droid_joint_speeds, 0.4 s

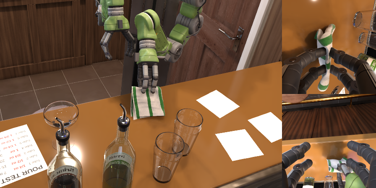R joints -27 -23 96 70 112 164 7, 445 19 1197, 32 28 -91, -65 76 0, 66, tips 18 -41 147, 18 41 147, -18 41 147, -18 -41 147. L joints -17 -14 61 94 101 134 -16, 547 179 1152, 60 31 -74, 60 43 67, 0, tips 18 4 146, 18 -12 146, -18 -9 146, -18 6 146. Torso joints 787. Camera 1470 397 1894, -75 -20 -63, -33 94 11

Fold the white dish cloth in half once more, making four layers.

[0.00, 0.00, 0.00, 0.01, -0.01, 0.01, -0.01, 0.48, 0.000, 0.000, 0.000, 0.000, 0.000, 0.000, 0.000, 0.000, 0.000, 0.000, 0.000, 0.000, -0.02, 0.41, -0.67, 0.46, -0.31, 0.36, -0.35, 1.00, 0.000, 0.000, 0.000, 0.000, 0.000, 0.000, 0.000, 0.000, 0.000, 0.000, 0.000, 0.000, 0.000]
